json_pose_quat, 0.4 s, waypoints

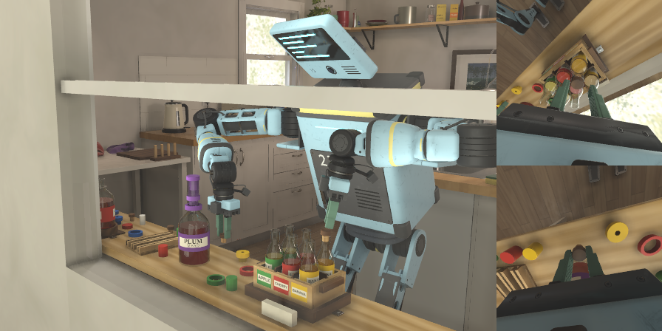R 334 -315 75, 0 0 -100, 1 100 0, 25. L 384 145 223, 12 -14 -98, 78 62 0, 36. Base. Camera 1446 905 599, -70 -69 -18, -71 71 0
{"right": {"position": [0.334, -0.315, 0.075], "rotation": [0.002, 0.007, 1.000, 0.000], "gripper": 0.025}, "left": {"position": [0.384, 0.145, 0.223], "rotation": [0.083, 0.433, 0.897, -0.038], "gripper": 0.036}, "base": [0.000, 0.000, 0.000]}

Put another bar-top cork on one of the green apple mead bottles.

{"right": {"position": [0.351, -0.234, 0.135], "rotation": [0.000, 0.006, 1.000, -0.001], "gripper": 0.019}, "left": {"position": [0.380, 0.168, 0.233], "rotation": [0.049, 0.434, 0.899, -0.022]}}
